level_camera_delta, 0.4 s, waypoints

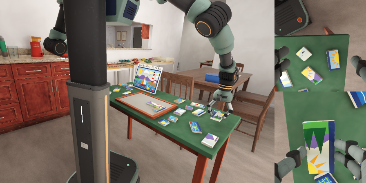R 473 355 719, 0 100 0, -75 0 66, 43, tips 0 -30 146, 12 30 147, -12 30 147. L -332 236 1168, 0 100 0, -63 0 77, 103, tips 0 61 145, 12 -59 147, -12 -59 147. Base. Camera 422, 2 32 95, 100 -5 0

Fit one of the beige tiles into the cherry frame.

R499499500500500501486t500509498i500493499m500493499 L499500500499501500501t500501500i500500500m500500500 B484525572
